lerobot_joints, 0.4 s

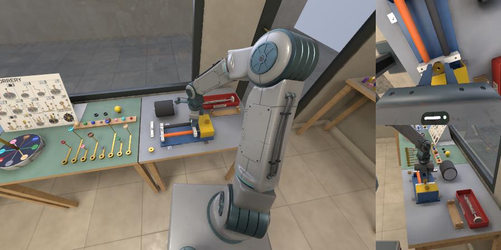R joints 12 30 36 115 -25 42 -47, 490 130 97, 0 1 -100, 100 -7 0, 27. Torso joints 490. Base. Camera -2 152 695, 62 1 -78, 2 -100 0
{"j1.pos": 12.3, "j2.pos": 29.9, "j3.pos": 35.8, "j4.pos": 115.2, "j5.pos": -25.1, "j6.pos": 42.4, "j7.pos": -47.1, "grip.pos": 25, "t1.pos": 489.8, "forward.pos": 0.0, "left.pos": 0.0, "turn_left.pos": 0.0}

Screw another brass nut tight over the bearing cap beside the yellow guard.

{"j1.pos": 0.8, "j2.pos": 27.1, "j3.pos": 21.3, "j4.pos": 115.1, "j5.pos": -14.6, "j6.pos": 40.4, "j7.pos": -0.9, "grip.pos": 0, "t1.pos": 489.7, "forward.pos": -0.2, "left.pos": 0.0, "turn_left.pos": 0.0}
